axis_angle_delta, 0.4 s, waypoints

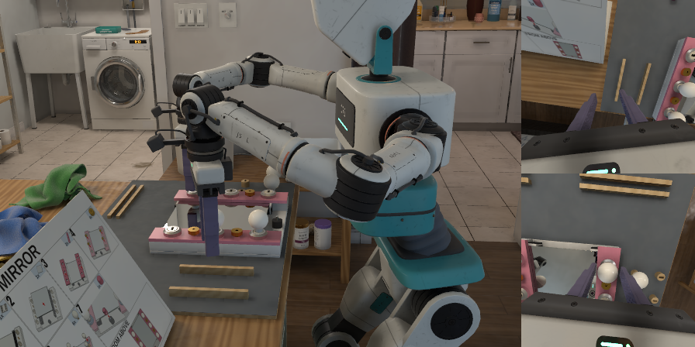R 510 -173 86, 0 0 -100, -24 -97 0, 57. L 460 320 156, 0 0 -100, 13 -99 0, 54. Base. Camera 430 1302 651, -6 -94 -35, -100 7 -2

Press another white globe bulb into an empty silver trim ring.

right position: -0.1 0.0 6.9
left position: 0.0 0.0 0.0; rotation: -0.17 -0.19 0.97 0.1
base: 0.0 0.0 0.0
